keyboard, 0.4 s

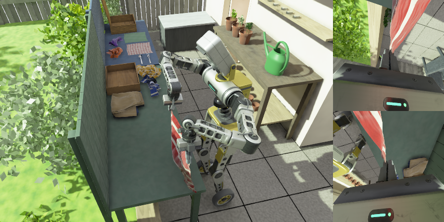R -2 972 1116, -14 96 25, -98 -9 -20, 2. L 83 972 717, 0 93 -36, 97 8 21, 2. Base. Camera 2112, -2 66 75, 100 3 0

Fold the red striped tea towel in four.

R> a7 f15 w2 l1 x2 L> a7 f15 s2 l1 x2
